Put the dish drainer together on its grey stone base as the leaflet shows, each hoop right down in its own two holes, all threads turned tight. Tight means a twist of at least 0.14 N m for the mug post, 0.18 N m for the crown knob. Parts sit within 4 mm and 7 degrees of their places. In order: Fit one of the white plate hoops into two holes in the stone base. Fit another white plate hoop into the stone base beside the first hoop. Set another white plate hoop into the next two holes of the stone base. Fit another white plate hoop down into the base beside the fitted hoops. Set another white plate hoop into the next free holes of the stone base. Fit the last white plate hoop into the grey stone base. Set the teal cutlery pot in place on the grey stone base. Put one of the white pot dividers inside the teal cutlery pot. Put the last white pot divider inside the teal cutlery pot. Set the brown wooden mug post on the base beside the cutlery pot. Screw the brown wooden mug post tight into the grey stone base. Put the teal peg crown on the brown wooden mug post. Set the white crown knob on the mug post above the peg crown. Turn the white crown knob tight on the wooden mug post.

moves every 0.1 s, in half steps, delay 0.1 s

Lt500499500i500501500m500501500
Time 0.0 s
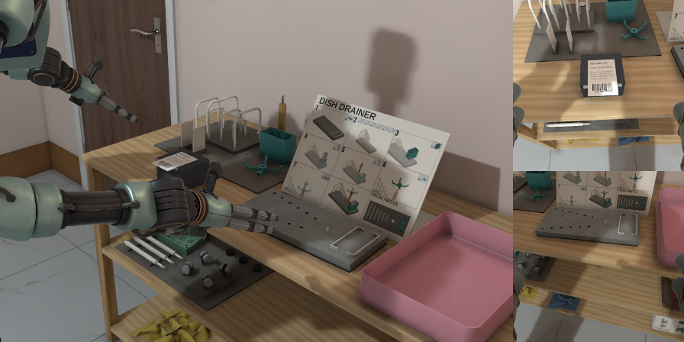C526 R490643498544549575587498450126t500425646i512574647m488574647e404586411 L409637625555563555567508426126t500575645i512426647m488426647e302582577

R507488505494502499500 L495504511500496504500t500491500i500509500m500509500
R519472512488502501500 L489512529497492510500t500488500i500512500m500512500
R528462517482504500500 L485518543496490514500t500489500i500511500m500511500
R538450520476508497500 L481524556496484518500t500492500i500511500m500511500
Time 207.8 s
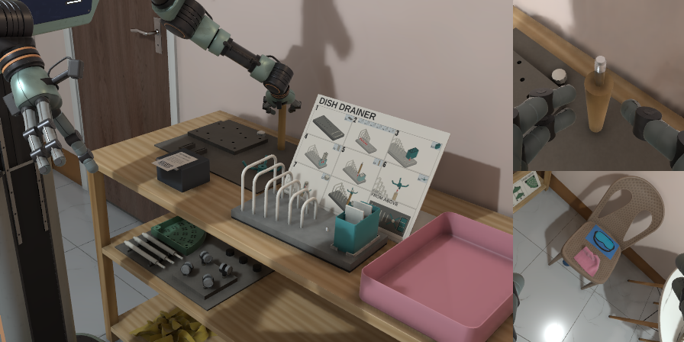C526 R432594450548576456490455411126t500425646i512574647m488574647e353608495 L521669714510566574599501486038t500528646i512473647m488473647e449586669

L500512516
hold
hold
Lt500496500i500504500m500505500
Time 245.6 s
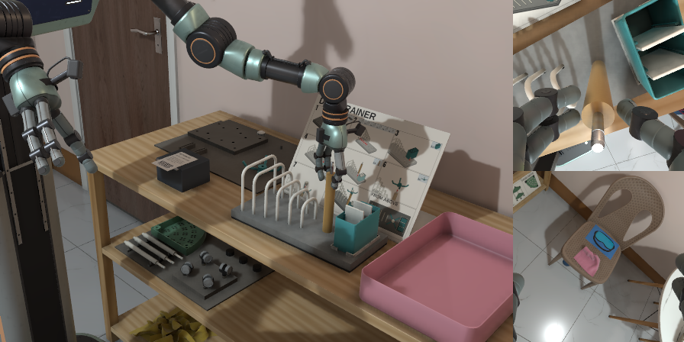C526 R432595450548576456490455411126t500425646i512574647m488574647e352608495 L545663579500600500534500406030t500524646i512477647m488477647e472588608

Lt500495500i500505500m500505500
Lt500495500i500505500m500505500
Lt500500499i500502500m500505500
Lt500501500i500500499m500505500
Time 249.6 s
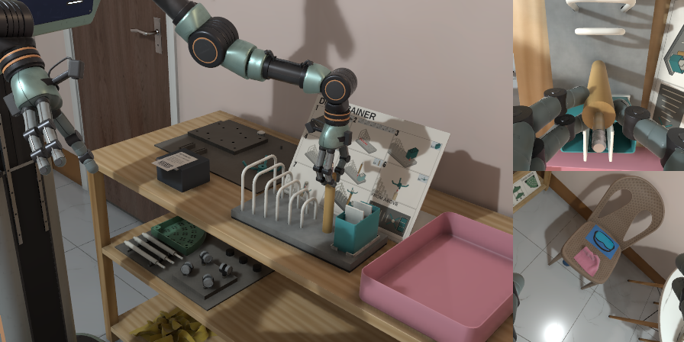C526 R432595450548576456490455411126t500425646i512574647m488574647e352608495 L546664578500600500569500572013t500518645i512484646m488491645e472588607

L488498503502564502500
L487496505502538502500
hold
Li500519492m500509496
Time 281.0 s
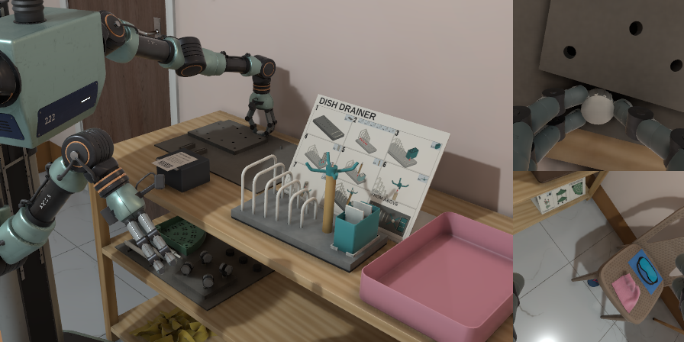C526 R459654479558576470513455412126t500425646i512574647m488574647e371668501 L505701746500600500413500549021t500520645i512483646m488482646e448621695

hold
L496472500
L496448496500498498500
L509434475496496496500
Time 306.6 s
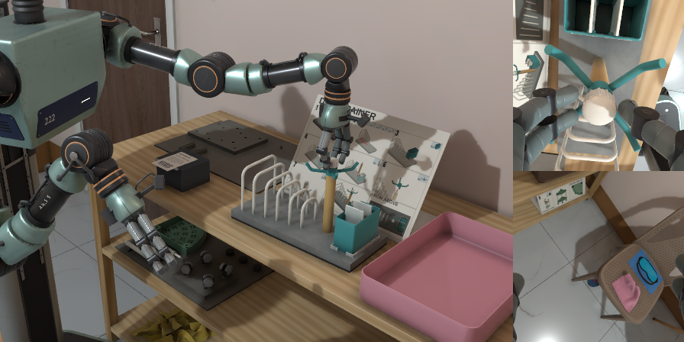C526 R459654478558576470513455412126t500425646i512574647m488574647e371668502 L545651579500600500447500415034t500526645i512475647m488475647e472608608

hold
L498496502500496498500
L496498502t500496500i500505500m500505500
Li500506500
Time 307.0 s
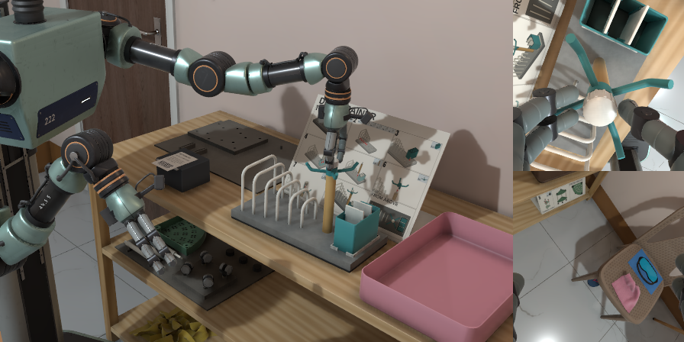C526 R459654478558576470513455412126t500425646i512574647m488574647e371668502 L545651579500600500465500406034t500526645i512475647m488475647e472607608

Lt500496500m500505500
Lt500501500i500506500m500505500
Lt500501500i500506500m500505500
Li500506500m500505500
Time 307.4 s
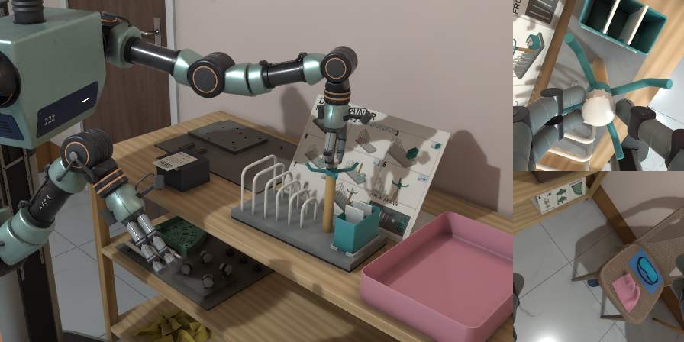C526 R459654478558576470513455412126t500425646i512574647m488574647e371668502 L545651579500600500465500406025t500523645i512482647m488481647e472608608

Li500501500m500506500
Lt500499500i500502499m500501500
Lt500494498i500505498m500503498
Lt500490497i500508497m500506497
L496498502500508500500
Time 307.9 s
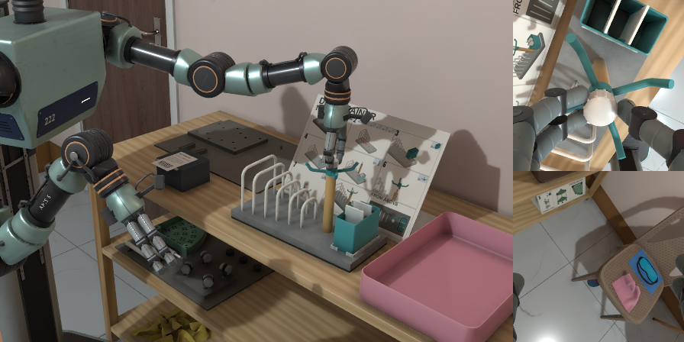C526 R459654478558576470513455412126t500425646i512574647m488574647e371668502 L545651579500600500465500406023t500523645i512484647m488484647e472608608

L496498502500546500500t500492498
L496498502500586500500
L496498502500608500500
L496498502500610500500
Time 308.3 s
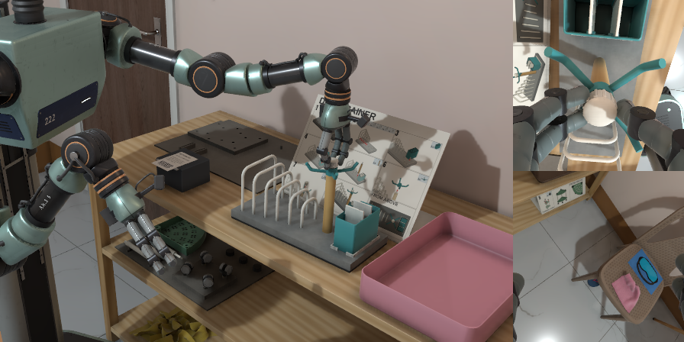C526 R459654478558576470513455412126t500425646i512574647m488574647e371668502 L546651579500600500430501429021t500523645i512484647m488484646e472608608

L496498504500612502500
L496498504500612502500
L496498504500614500500t500491497i500509497m500507498
L496498504498612500500t500490497i500510497m500508498
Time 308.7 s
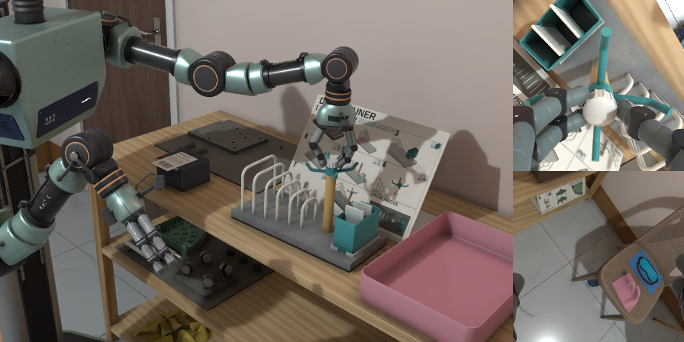C526 R459654478558576470513455412126t500425646i512574647m488574647e371668501 L546651579500600500400500503021t500522645i512484647m488484646e472607608

L496498504500610500500t500489496i500511496m500509497
L496498504500612500500
L496498504500612500500
L495498506500612500500
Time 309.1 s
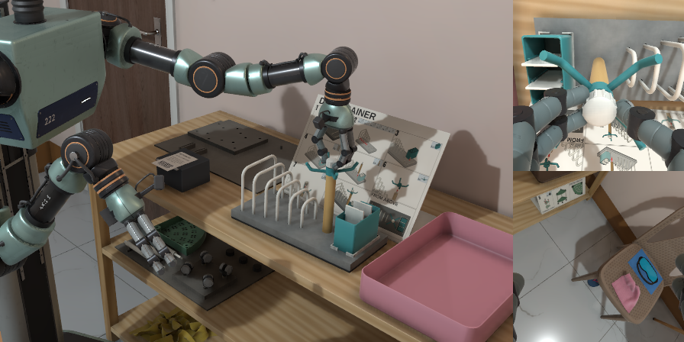C526 R459654478558576470513455412126t500425646i512574647m488574647e371668501 L545651579500600500434500575021t500522645i512484647m488484647e472608608

L495498506500610500500
L496498504500610500500
L498498504500612500500
L497498506500614500500
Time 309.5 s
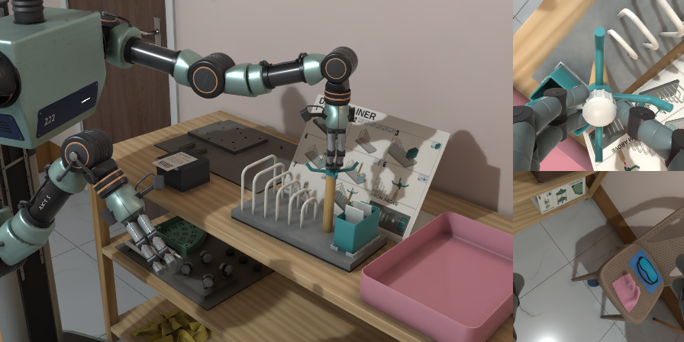C526 R459654478558576470513455412126t500425646i512574647m488574647e371668501 L545652579500600500509500600021t500522645i512484647m488484647e472608608

L497498506500614500500
L498498504500612500500
L498498504500610500500
L498498504500612500500
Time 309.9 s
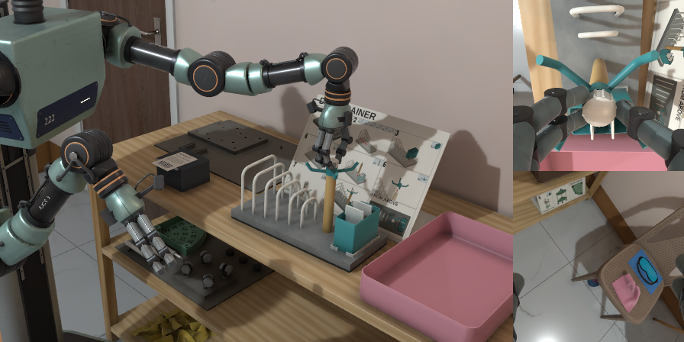C526 R459654478558576470513455412126t500425646i512574647m488574647e371668501 L545652579499600500579501561021t500522645i512484647m488484647e472607608

L498498504500614498500
L498498504500604498500
L498498504500566500500
hold
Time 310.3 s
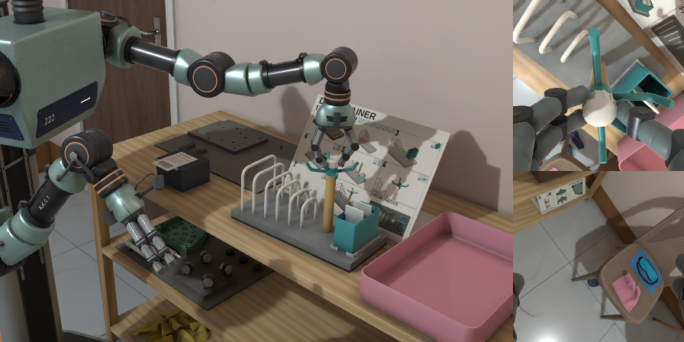C526 R459654478558576470513455412126t500425646i512574647m488574647e371668502 L545652579500600500599500488021t500522645i512484647m488484647e472608608

Lt500492497i500509497m500508497
Lt500493498i500508497m500507497
Lt500494498i500507498m500506498
Lt500498499i500502499m500502499
Lt500501500i500499500m500499500
Lt500502500i500498500m500498500
Lt500503500i500497500m500497500
Lt500504500i500496500m500496500
Li500493500m500492500
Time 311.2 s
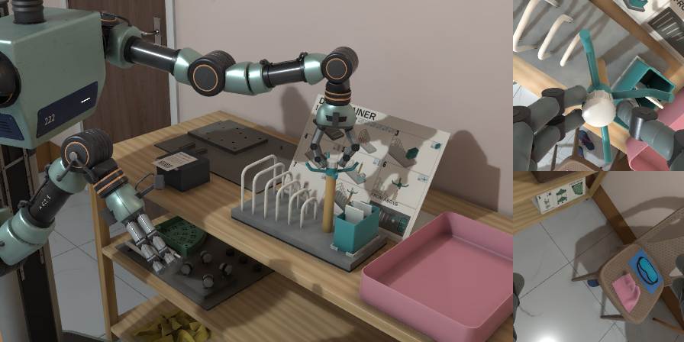C526 R459654478558576470513455412126t500425646i512574647m488574647e371668502 L545652579500600500599501484026t500524645i512482647m488481647e472607608

Lt500500501
L496498502500494500500m500496500
L496498502500456500500m500499500
L496498502500414500500
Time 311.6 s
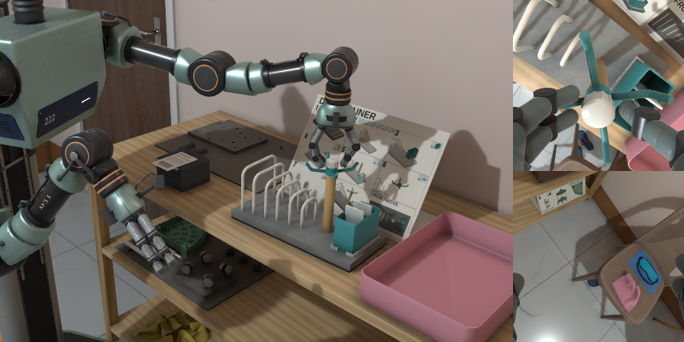C526 R459654478558576470513455412126t500425646i512574647m488574647e371668502 L545652579499600500599501486034t500526646i512475647m488474647e473607608

L496498502500392498500
L496498502500388498500
L496498502500388500500
L496496502500390500500
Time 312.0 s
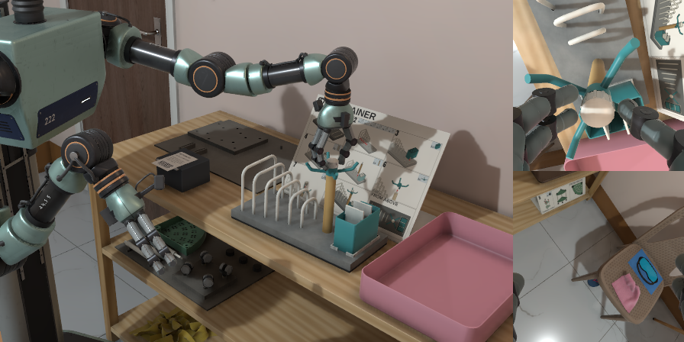C526 R459654478558576470513455412126t500425646i512574647m488574647e371668502 L545652579500600500584500555034t500526646i512475647m488474647e472608608

L496498502500388500500
L496498502500386500500
L498498502500386500500
L498498504500388498500
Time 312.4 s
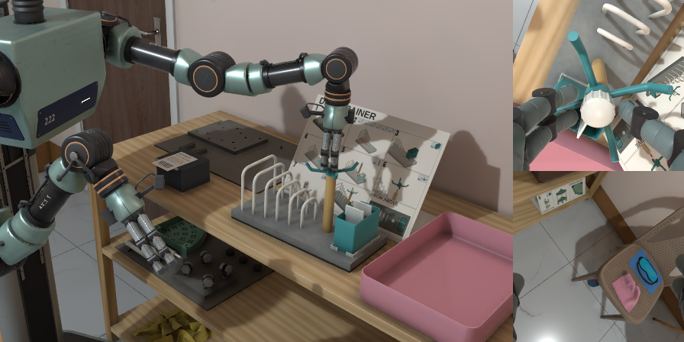C526 R459654478558576470513455412126t500425646i512574647m488574647e371668502 L545652579499600500517500598034t500526646i512475647m488474647e472607608

L496498504500390498500
L496498502500390500500
L496498502500390500500
L496498502500390500500
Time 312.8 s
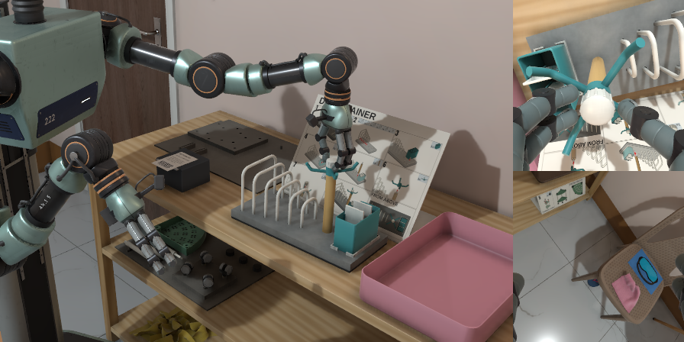C526 R459654478558576470513455412126t500425646i512574647m488574647e371668502 L545652579500600500440500580034t500526646i512475647m488474647e472608608

L496498502500390500500
L496496502500388500500
L498498502500390498500
L498498502500388498500
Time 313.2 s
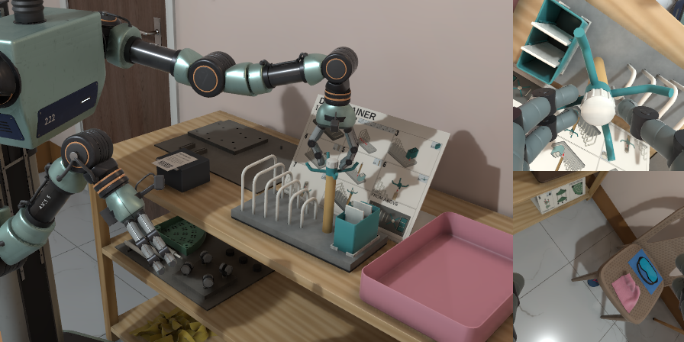C526 R459654478558576470513455412126t500425646i512574647m488574647e371668502 L545652579500600500401500511034t500526646i512475647m488474647e472608608

L496498502500386500500
L496498502500388500500
L496498504500390498500
L496498504500398498500
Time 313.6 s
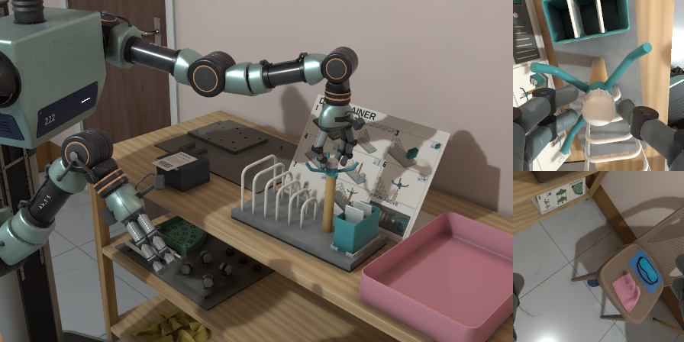C526 R459654478558576470513455412126t500425646i512574647m488574647e371668502 L545652579500600500425500434034t500526646i512475647m488474647e472607608

L496498502500434500500
hold
hold
Lt500495500i500505500m500505500
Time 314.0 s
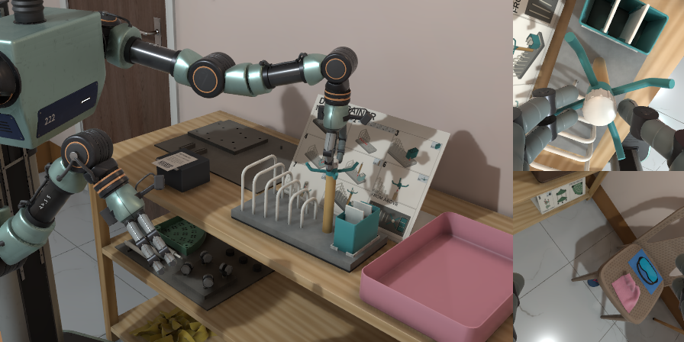C526 R459654478558576470513455412126t500425646i512574647m488574647e371668502 L545652579500600500465500406034t500526646i512475647m488474647e472608608

Lt500494500i500506500
Lt500494500i500506500m500505500
Lt500500499i500506500m500505500
L498498504i500506500m500505500
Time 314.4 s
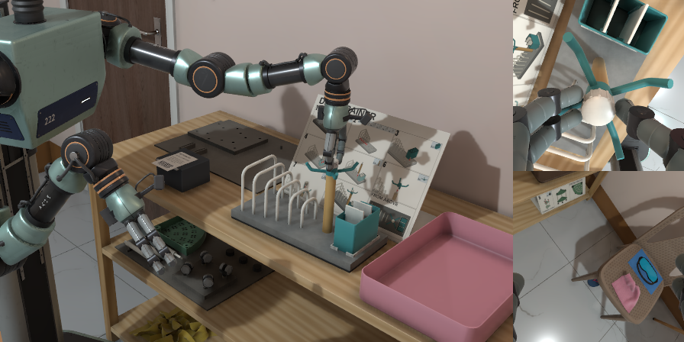C526 R459654478558576470513455412126t500425646i512574647m488574647e371668502 L545652579500600500465500406026t500522646i512480647m488479647e472608608

Li500501499m500505500
Lm500506500
Lm500503500
Lt500495499i500506499m500503499
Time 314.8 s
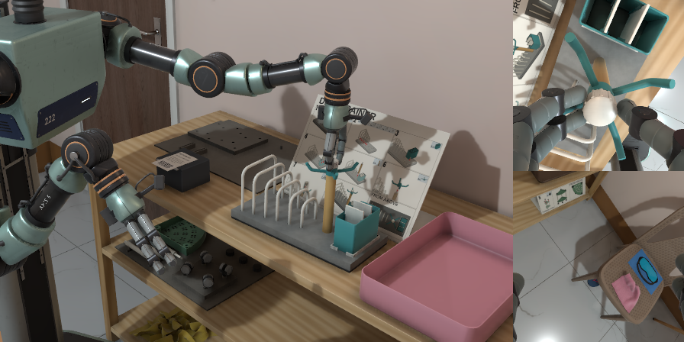C526 R459654478558576470513455412126t500425646i512574647m488574647e371668502 L545652579500600500465500406025t500524646i512482647m488484647e472608608

Lt500491497i500509498m500505497
L496498502500506500500t500494498i500506499m500504498
L496498502500542500500t500493498i500506499m500504498
L496496502500582500500t500492498i500506498m500505498
L496498502498602500500i500507498
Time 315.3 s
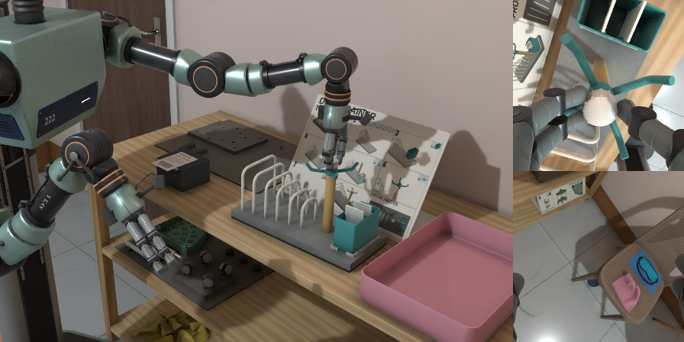C526 R459654478558576470513455412126t500425646i512574647m488574647e371668502 L545652579500600501454501411023t500523645i512483647m488484646e472608608

L496498502498606500500
L496498502500608500500
L496498502500606500500t500491497i500508497m500506498
L496498502500606500500
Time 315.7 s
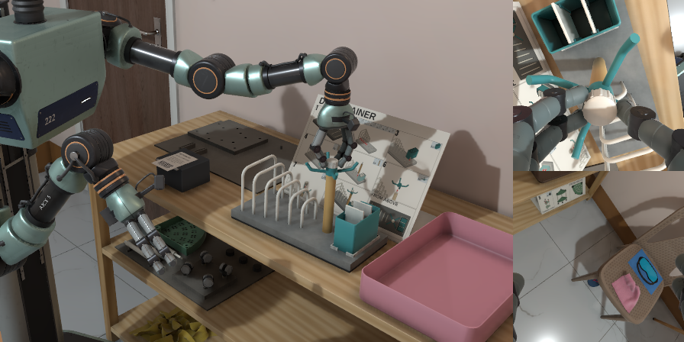C526 R459654478558576470513455412126t500425646i512574647m488574647e371668502 L545652579500600500405500468022t500523645i512483647m488484646e472609608

L496498502500604500500i500509497m500507498
L496498502500606500500t500490497
L496496504500606500500
L496498504500606500500
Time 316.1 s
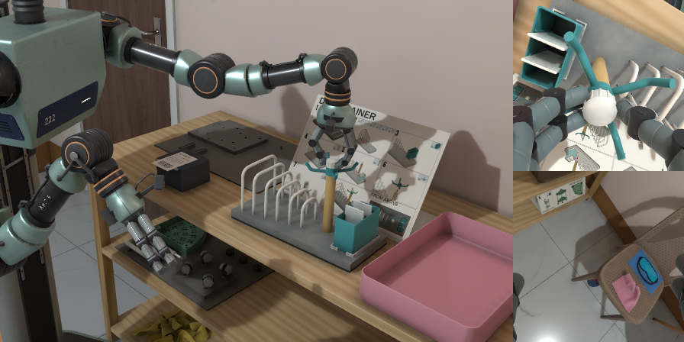C526 R459654478558576470513455412126t500425646i512574647m488574647e371668501 L546652579500600500410501544022t500523645i512483647m488484646e472608608

L496498504500604500500i500510496m500508497
L496498504500606500500t500489496i500511496
L496498504500608500500
L496498504500606500500
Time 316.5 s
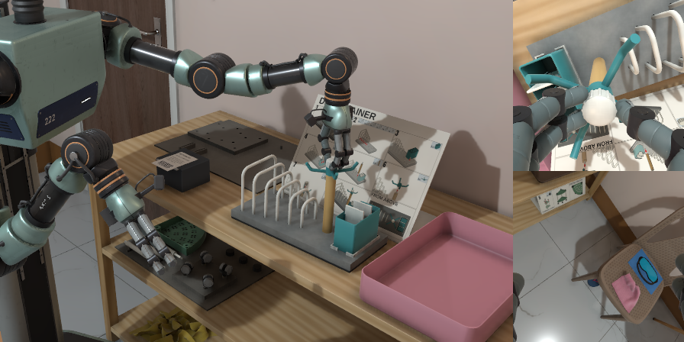C526 R459654478558576470513455412126t500425646i512574647m488574647e371668501 L546652579500600499467501594022t500522645i512483646m488484646e472608608

L496498504500608500500
L496496504500608500500
L495496506500600500500
L495498506500564500500
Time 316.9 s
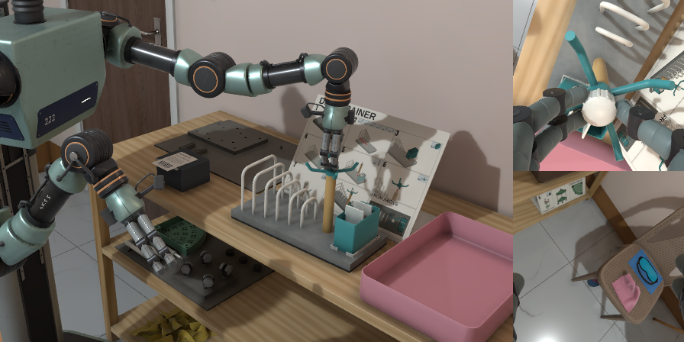C526 R459654478558576470513455412126t500425646i512574647m488574647e371668501 L545652579500600499543501590021t500522645i512483646m488484646e472608608

L496498504500524498500
hold
hold
Lt500488496i500513496m500510497
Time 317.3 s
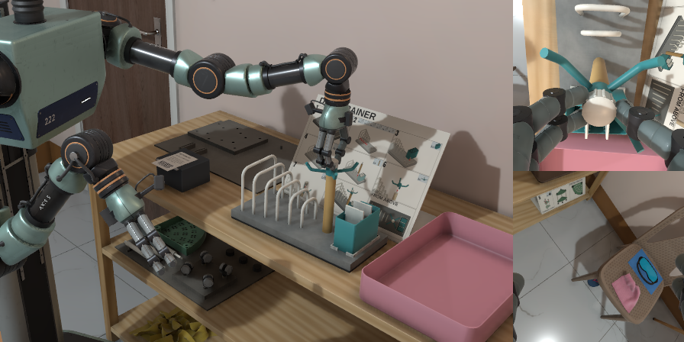C526 R459654478558576470513455412126t500425646i512574647m488574647e371668501 L545652579500600499566500575021t500522645i512483646m488484646e472609608

Lt500480492i500519493m500516494
L497496506502508500500t500478491i500520492m500517493
L497496506502540500500
L497498506500568500500m500517493
L497496506500552500500
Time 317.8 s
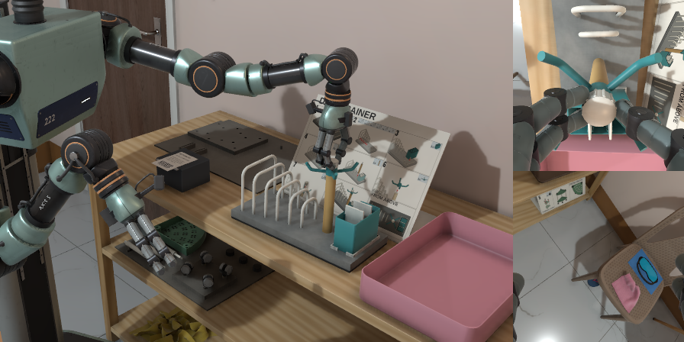C526 R459654478558576470513455412126t500425646i512574647m488574647e371668501 L545652579500600500575500566019t500521645i512484646m488485646e472608608

Li500520491
hold
hold
L497498506500524500500
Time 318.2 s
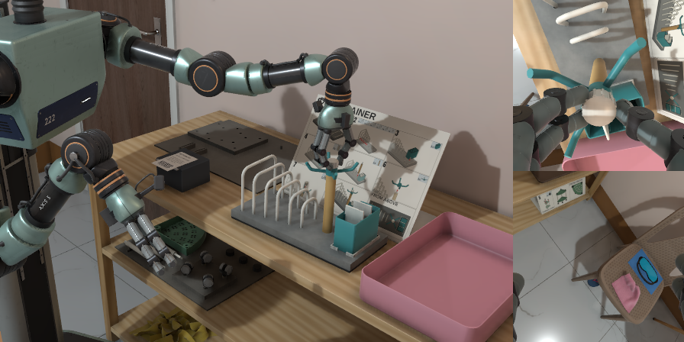C526 R459654478558576470513455412126t500425646i512574647m488574647e371668501 L545652579499600500588500548019t500521645i512484646m488485646e472607608

L497498506500542500500
L497496506500534500500
hold
hold
